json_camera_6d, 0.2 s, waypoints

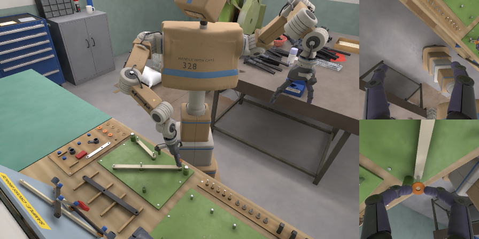R 0 205 1103, 25 75 62, -12 -61 78, 20, tips 0 -20 130, 0 16 130. L 436 -75 877, -3 79 61, -100 0 -4, 126, tips 0 75 146, 0 -74 147. Base. Camera 900, 3 -79 -61
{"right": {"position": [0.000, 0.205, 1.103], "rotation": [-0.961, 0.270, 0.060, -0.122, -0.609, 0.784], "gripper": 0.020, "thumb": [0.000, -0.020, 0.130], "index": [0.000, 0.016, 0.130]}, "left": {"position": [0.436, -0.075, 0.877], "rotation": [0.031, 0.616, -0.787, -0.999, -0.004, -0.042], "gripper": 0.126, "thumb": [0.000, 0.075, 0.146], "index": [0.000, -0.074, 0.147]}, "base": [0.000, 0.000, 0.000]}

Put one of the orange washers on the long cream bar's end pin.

{"right": {"position": [-0.002, 0.205, 1.104], "rotation": [-0.961, 0.269, 0.060, -0.121, -0.609, 0.784], "gripper": 0.005, "thumb": [0.000, -0.014, 0.127], "index": [0.000, 0.009, 0.126]}, "left": {"position": [0.436, -0.075, 0.878], "rotation": [0.031, 0.615, -0.788, -0.999, -0.004, -0.042], "gripper": 0.126, "thumb": [0.000, 0.075, 0.146], "index": [0.000, -0.074, 0.147]}, "base": [0.000, 0.000, 0.000]}
